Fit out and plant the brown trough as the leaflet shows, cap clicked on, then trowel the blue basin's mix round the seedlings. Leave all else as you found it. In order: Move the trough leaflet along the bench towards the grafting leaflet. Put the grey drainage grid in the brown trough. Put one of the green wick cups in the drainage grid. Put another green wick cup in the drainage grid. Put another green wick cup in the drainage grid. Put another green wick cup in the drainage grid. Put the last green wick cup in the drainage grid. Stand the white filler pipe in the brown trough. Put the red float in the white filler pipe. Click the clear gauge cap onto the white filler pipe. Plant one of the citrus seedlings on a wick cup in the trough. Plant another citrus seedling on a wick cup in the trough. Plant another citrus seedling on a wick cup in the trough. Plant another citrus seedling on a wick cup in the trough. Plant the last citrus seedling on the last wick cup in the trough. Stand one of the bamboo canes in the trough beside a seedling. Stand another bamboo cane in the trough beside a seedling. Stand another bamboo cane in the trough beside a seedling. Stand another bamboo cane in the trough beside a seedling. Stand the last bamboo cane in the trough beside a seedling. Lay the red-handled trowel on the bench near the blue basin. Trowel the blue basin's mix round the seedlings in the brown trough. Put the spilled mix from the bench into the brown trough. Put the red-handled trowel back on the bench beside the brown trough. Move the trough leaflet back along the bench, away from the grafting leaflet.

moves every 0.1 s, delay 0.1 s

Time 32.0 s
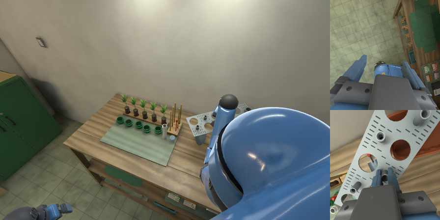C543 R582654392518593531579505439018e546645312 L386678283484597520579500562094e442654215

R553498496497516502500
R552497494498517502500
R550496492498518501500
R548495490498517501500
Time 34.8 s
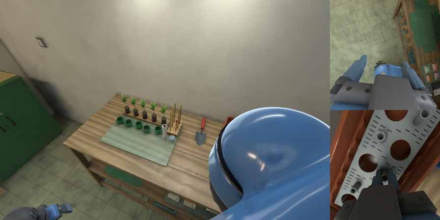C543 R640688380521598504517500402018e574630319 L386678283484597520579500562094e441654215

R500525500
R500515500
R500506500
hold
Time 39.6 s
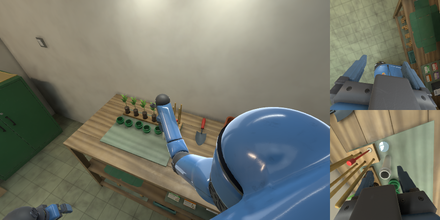C543 R497673402507599510454512412064e516638324 L386678283484597520579500562094e442654215

R487502508497482495500
R488503508497482495500
R489504508497483495500
R491504507498483496500
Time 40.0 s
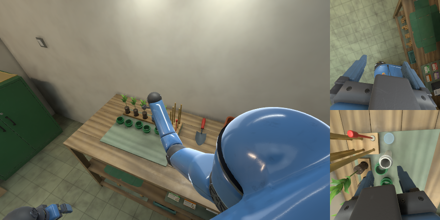C543 R490674406513599507481510402064e511633329 L386678283484597520579500562094e442654215

R491504507498482496500
R492505507498482495500
R493506507498483495500
R493508507498483496500
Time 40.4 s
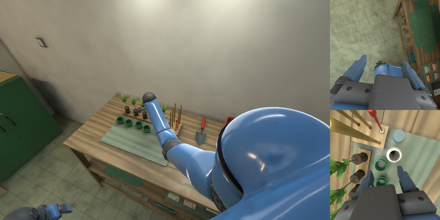C543 R486676409518598508509506401064e507629332 L386678283484597520579500562094e442654215

R493509507498482496500
R495512507498482496500
R496518507499482496500
R497516506499486497500
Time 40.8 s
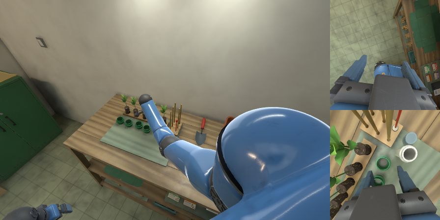C543 R484681413522597510536501407064e504626334 L386678283484597520579500562094e442654215

R499508503
hold
hold
hold
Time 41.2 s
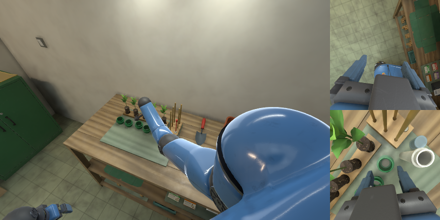C543 R483685414523597512547499412064e503625335 L386678283484597520579500562094e442654215

hold
hold
R500499499
hold
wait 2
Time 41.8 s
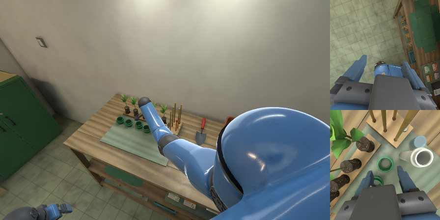C543 R483685414523597512547499412064e503625335 L386678283484597520579500562094e442654215

R504512501
R508524503501499501500
R508527503
R506523503
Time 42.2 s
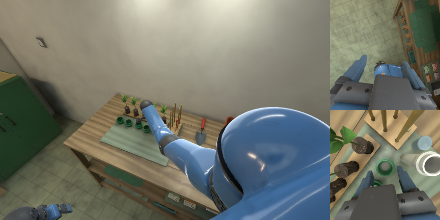C543 R485692415523597512547500412064e504625335 L386678283484597520579500562094e442654215

R503512502
R501503500
hold
R500499499500500500460
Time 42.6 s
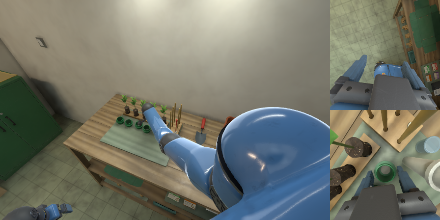C543 R486697415523597513547500412064e505624336 L386678283484597520579500562094e442654215

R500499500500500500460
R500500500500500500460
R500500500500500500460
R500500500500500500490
